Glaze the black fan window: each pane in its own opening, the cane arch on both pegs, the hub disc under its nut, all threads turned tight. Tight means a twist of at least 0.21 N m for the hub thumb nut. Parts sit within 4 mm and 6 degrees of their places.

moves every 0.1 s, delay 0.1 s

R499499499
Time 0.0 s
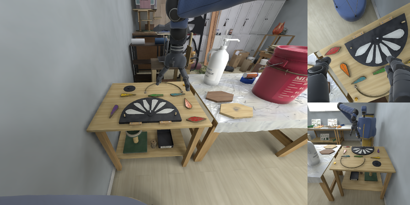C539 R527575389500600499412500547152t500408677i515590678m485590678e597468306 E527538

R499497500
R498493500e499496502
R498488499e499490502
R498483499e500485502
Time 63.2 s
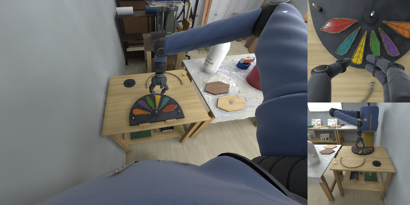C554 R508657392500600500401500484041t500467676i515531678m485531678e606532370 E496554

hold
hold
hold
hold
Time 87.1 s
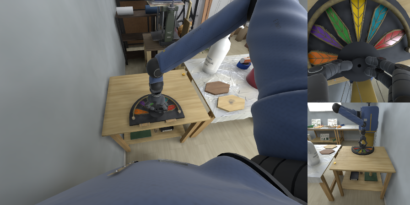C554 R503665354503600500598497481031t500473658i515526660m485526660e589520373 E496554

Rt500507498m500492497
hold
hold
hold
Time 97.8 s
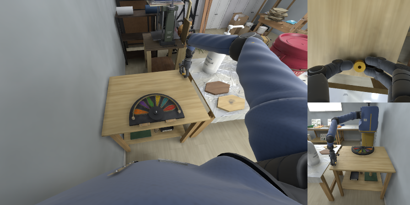C554 R579683473500600500476500597029t500474659i515525660m485525660e603561371 E496554

Rt500505500i500496500m500495500
hold
R500498499i500496500m500495500
Rt500498500i500496500m500500501
Ri500496501m500501500
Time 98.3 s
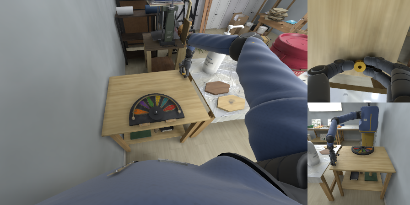C554 R580683473500600500476500597021t500477659i515521660m485521660e603561371 E496554

Ri500496501m500501500
Rt500501500i500501500m500499500
Rt500503499i500500499m500497499
Ri500500499
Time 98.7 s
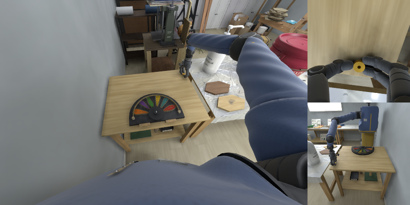C554 R580683473500600500476500597021t500476659i515519660m485521660e603561371 E496554

Ri500498499
Rt500502499
Rm500497499
hold
Rt500503499
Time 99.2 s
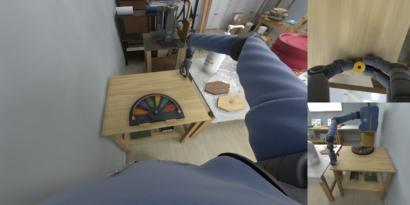C554 R580683473500600500476500597020t500477658i515518660m485520660e603561371 E496554

Ri500498499m500497499
hold
Rt500504499m500496499
R499497498
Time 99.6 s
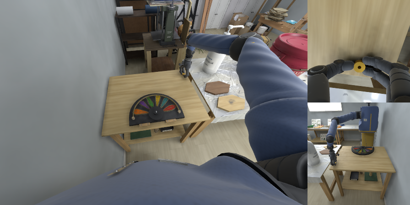C554 R580683473500600500476500597019t500477658i515518659m485520660e603561371 E496554

Ri500498500
Ri500497499
Rm500495498
hold
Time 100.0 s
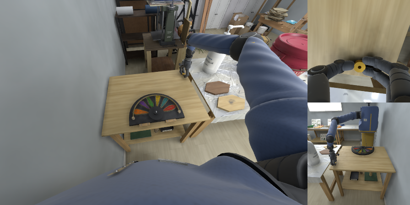C554 R580683473500600500476500597019t500478658i515518660m485520660e603561371 E496554

R499494498
R499481498t500504498
R498467496500496499500
R493455488500486499500
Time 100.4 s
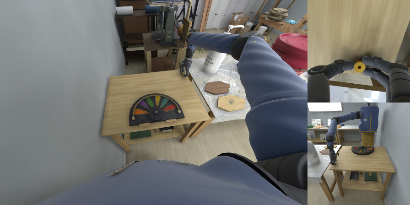C554 R580678472500600500476500597018t500478658i515517659m485520660e606556370 E496554

R486453479500475500500
R482468470500463500500e518472491
R478487464499455500500e513479493
R476496462498452499500e510483494
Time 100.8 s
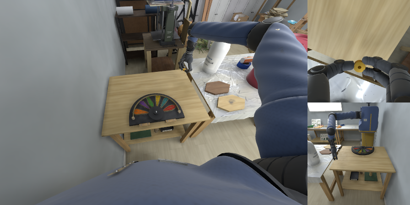C554 R573661463500600501436499577018t500478658i515517659m485520660e616542366 E496554

R475497463499451500500e510485494
R476501461499451500500e509488494
R476499462499451500500e506487495
R476498461499451500500e504487496
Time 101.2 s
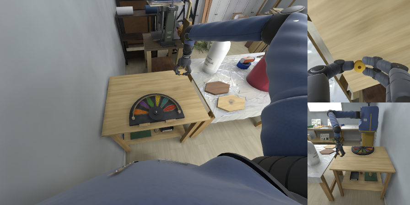C554 R563663447501600501401500513018t500478658i515517659m485520660e621535362 E496554

R476498461499452500500e502487497
R476499462499452500500e500488498
R476499462499451500500e497487499
R476498462499452500500e497487499
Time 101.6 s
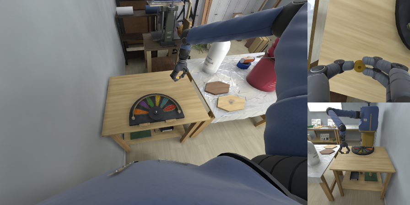C554 R552663431500600501418501442018t500478658i515517659m485520660e622528361 E496554

R476498462499452500500e495487500
R476499462499452500500e493487501
R476499462500452500500e496495501
R476498462500452500500e500504501
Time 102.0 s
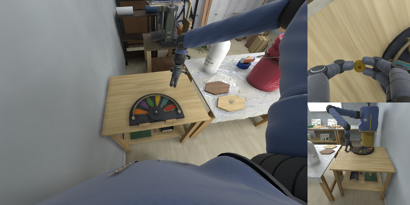C554 R542663414500600500479501402018t500478658i515517659m485520660e620522361 E496554

R476498462499452500500
R476499462499451500500
R475499462499451500500
R476498463500452500500e483490505
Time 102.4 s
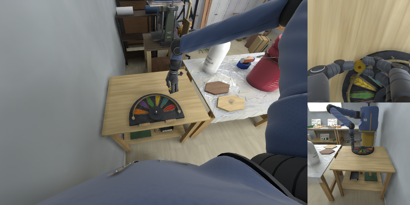C554 R531663398500600500551500414018t500478658i515517659m485520660e616520362 E496554

R477498462500452500500m500494497e481488505
R476499461499452500500e489503506
R477498462499452500500e493511506
R477499462500452500500e486503507
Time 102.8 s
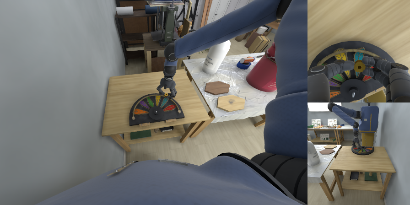C554 R521662382500600500596500471018t500478658i515517659m485520660e610519365 E496554

R476499462500452500500e477496508
R475499462499452500500e475493508
R476499462499452500500e474494507
R477498463500453500500e473495507
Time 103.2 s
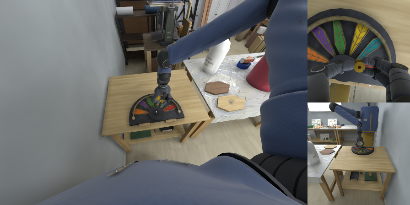C554 R511663366500600500590500543018t500478658i515517659m485520660e598515369 E496554

R480500467500458500500e475498507
R485506476500470500500e481504507
R491509486499483500500e489508505
R496505494499493500500
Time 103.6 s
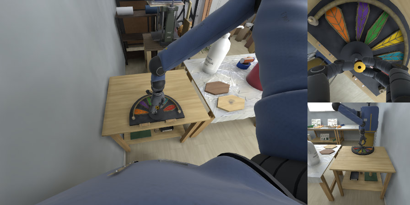C554 R503665354500600501555499584018t500478658i515517659m485520660e588516372 E496554

R499501498
hold
R499499498500500500500
R499499499
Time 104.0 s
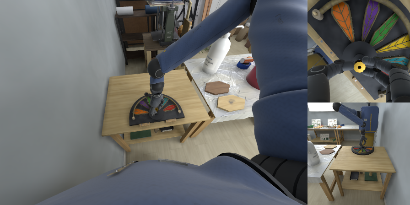C554 R503665353500600500552500586018t500478658i515517659m485520660e587516372 E496554

R498501500
R498504500
R499505500
R499504499
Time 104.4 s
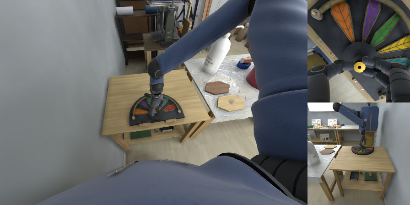C554 R502667354500600500552500586018t500478658i515517659m485520660e587517373 E496554

R499504499
R499504499
R499504499
R499497499
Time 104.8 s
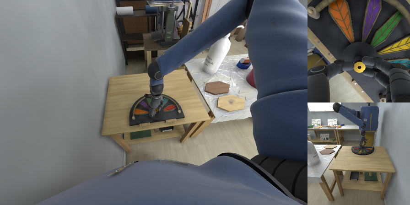C554 R502670354500600500552500586018t500478658i515517659m485519660e586519373 E496554

hold
hold
hold
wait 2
R499497499
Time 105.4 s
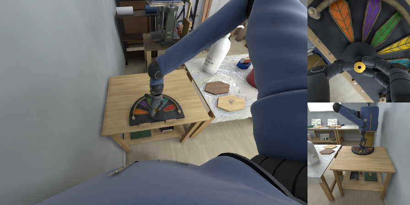C554 R502668354500600500552500586018t500478658i515517659m485519660e587519373 E496554

R499494499
R499494499
R499495499
hold
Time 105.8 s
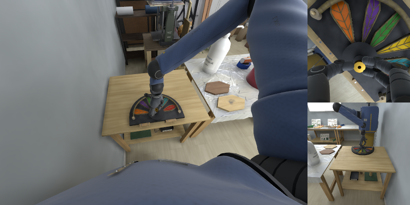C554 R502667354500600500552500586018t500478658i515517659m485519660e587517373 E496554

hold
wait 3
R499499500
hold
hold
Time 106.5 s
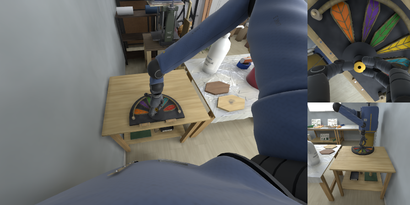C554 R502667354500600500552500586018t500478658i515517659m485519660e587517373 E496554

hold
R500500499
R500502499
R499504499
R499505499
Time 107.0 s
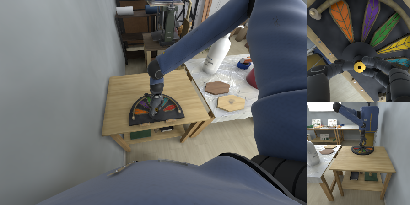C554 R502668354500600500552500586018t500478658i515517659m485519660e587519373 E496554

R499505499
R499505498
R499504498
hold
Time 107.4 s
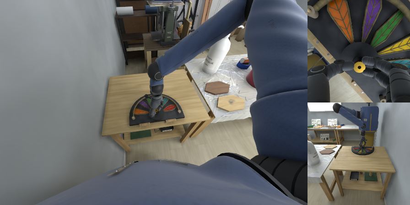C554 R503670354500600500552500586018t500478658i515517659m485519660e587521374 E496554

R499498499i500499501m500495498
hold
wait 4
R499499500500511500500t500505498
R499499500500525500500i500499499
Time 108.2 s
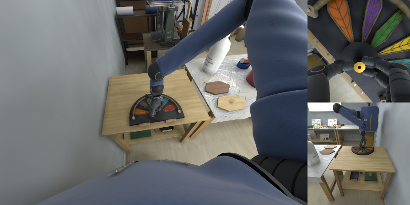C554 R503670354500600500557500582018t500478658i515516660m485520660e587521374 E496554

R499499501500536500500m500494497
R500499501500544500500e509508500
R501499501500548500500
R501499501500548500500
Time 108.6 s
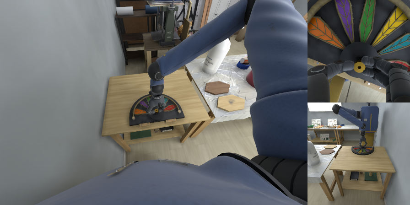C554 R503671354500600500595500532018t500478659i515516659m485520660e590525374 E496554

R501499501500548500500e509509499
R502499500500549500500
R502499500500549500500e509509499
R502499500500548500500
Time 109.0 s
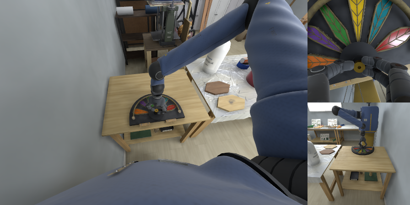C554 R503670355500600500592500460018t500478659i515516659m485519660e593528374 E496554

R502499499500548500500
R502499499500547500500e508508499
R502499499500546500500
R502499498500546500500
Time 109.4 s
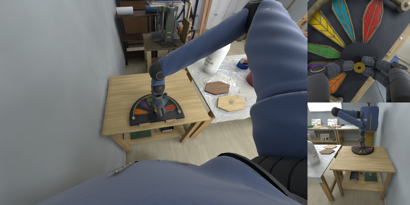C554 R504671355500600500543500410018t500478659i515516659m485520660e596532374 E496554

R502499498499546500500e508508498
R502499497499546500500
R502498497500546500500
R501499497500546500500e506507499
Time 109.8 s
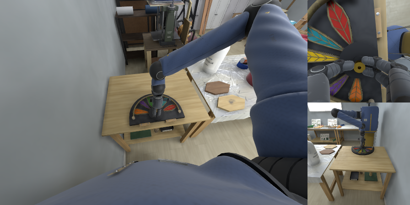C554 R505670354500600500474500404018t500478658i515516659m485520660e598535373 E496554

R501499496500546500500
R500498496500546500500
R500499497499546500500e505508499
R500499497500546500500
